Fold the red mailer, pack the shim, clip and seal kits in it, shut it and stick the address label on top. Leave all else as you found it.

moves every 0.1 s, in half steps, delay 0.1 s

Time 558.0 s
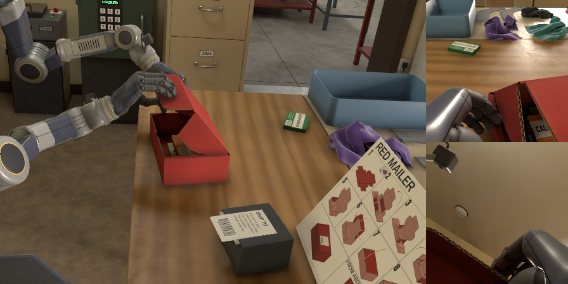C529 R483619521595521524521402506016t515530624i520562626m504561625r488560622l472560609e413622432 L487645555515581443406494467047t516485624i521423624m504423624r488422621l472420609e382631585

Rt500501500 Li498490501
Ri500498501l500503500 Lt490495500m501504501
hold
Ri500499500
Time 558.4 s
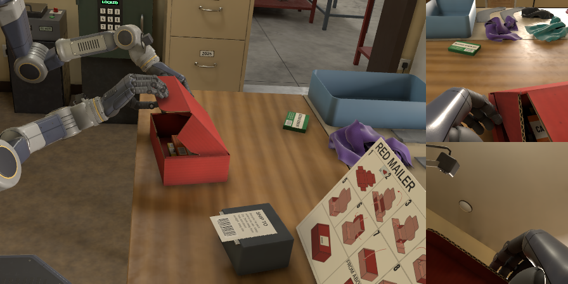C529 R479621520594526524525403506021t515529624i521566625m504565626r488565622l472567609e410622430 L487645555516581443406495467047t516485624i521423625m504423625r488422621l472420609e381631585

Lt489495499
Lm502503500
R503502500
Lt489495498
Lm501502500
Li498492501
Lt489494498
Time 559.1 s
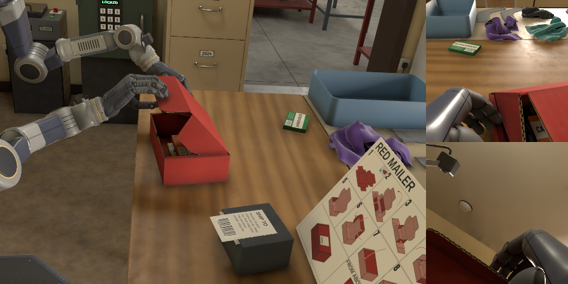C529 R479621520594526524525403506021t515529624i521565626m504565626r488565622l472567609e410622430 L487644555516581443406495466047t516485625i521421625m504423626r488422621l472420609e382631585

Rt500504500i500495500m500495500r500496500l500496500 Lm501502499
R503494500t500505500m500494500r500495500l500495500 Lm501501499
R501488499i500494500m500494500r500495500l500495500 Li498493500
R501492499t500504500i500494500m500494500r500495500l500495500
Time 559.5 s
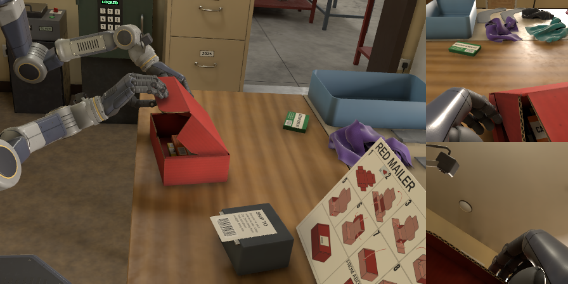C529 R479620520594526524525403506013t515533624i521561626m504560626r488561622l472563609e410622430 L487644555516581443406495466047t515484624i521421626m504423625r488422621l472420609e381631584

R503498500t500504500i500494500m500494500r500495500l500495500
Rt500504500i500494499m500494499r500495500l500495500
Rt500504500i500494499m500494499r500494500l500495500 Lm501500500
Rt500504500i500496500m500500499r500495500l500495500 Li499494499
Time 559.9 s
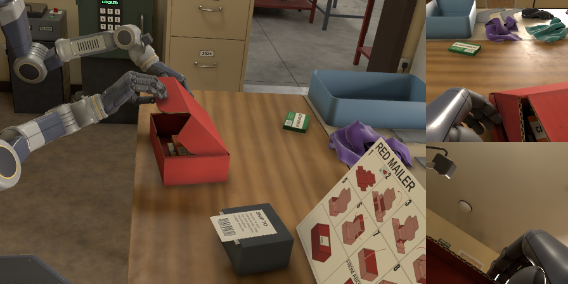C529 R479619520594526524525403506002t515537624i521554625m504554626r488556622l472557609e410622430 L487644555516581443406495466047t515484624i521421626m504423625r488422621l472420609e381631584

Rt501512496i499495498m501497499r500494500l500494500
Rt503524489i499489495m501494497 Li499495500
Rt505533482i498483491m501490495r501494497 Lm501500501
Rt504532483r501493496 Lt489495499i499496501
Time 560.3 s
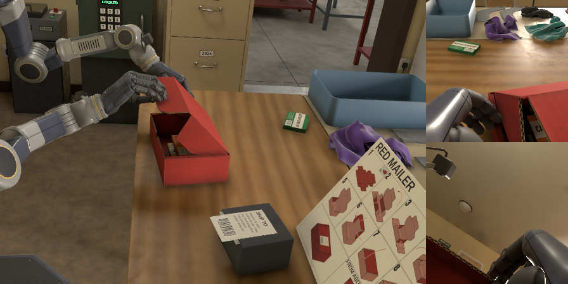C529 R479619520594525524525403506000t515539624i521552625m504553625r487552623l472551609e410622430 L487645555515581443406494467047t515484624i521420625m504423624r488422621l472420609e382631585

R506502503t504532483i497483492m500490495l501499500 Li499497501
R519498507501498493500m500491496r501495498
R534492511503500486500t504533483 Lm501499501
R544492512504500484500r501494497l500499500 Li499498500
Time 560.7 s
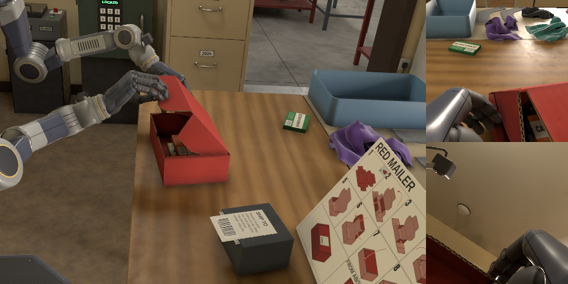C529 R481618521595521524520402506000t515539624i521552625m504552625r487551622l473550609e411621430 L486644555515581443406494466047t515484624i521420626m504423625r488422621l472420609e382631585

R547494512505500486500 Lm501499501
R550498512504500490500 Lt489496498
R550500512 Li499499500
R550502512503500500500 Lt490496499
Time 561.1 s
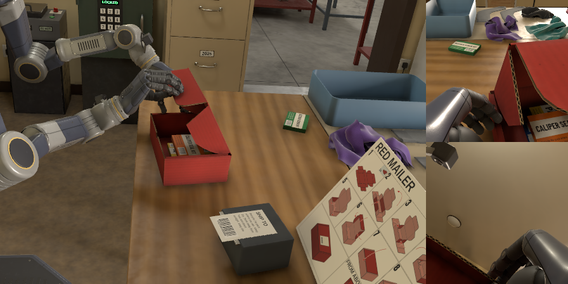C529 R490615523596510524510401503000t515539624i521552625m504553625r487551622l472549609e417621435 L487644555515581443406494466047t515484624i521421625m504423625r488422621l472420609e382631585

R547506512501500501500 Lm500499502
R534508508 Li499500501
hold
Lm501498501
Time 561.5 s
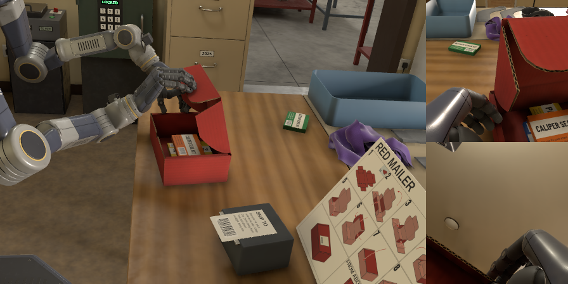C529 R496613525597508524508400503000t515540624i521553625m504553625r487552622l472549609e422619439 L487644555515581443406494466047t515484624i521421626m504423626r488422621l472420609e382631585

Lt490496499i499500500
Rt503524489i499486494m501492496r501495498 Li499501500
R509516503t501509497i500495498m500497499r500498499 L500528494t490497499
R507518501500500508500t500499500i500501500m500501500r500501500l500501500 L500530494m501497500
R504520501499500513500t500498500i500502500m500502500r500502500l500503500 Lt491497499i499502500
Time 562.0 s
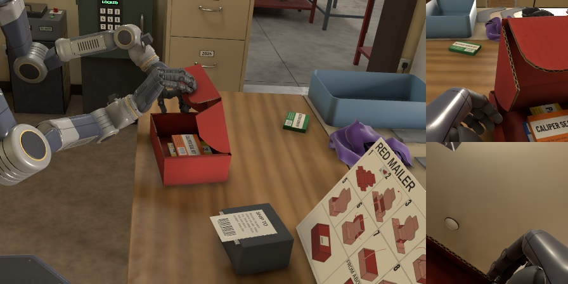C529 R496614525597508524508400503000t515539624i521553626m504554625r487552622l472549609e422619439 L486644555516581443406495466047t515484625i521421626m504423626r488422621l472420609e382631585

R501522501497500514500t500497500i500502500m500503500r500503500l500504500
R496526499496498516500t500497499i500503499m500503499r500504500l500505500 Lm500498500
R486528495495498520500t500489500i500513500m500512500r500511500l499515500
R479530493495500526500t500479499i499517499m501519499r501519498l499523500 Li499502500
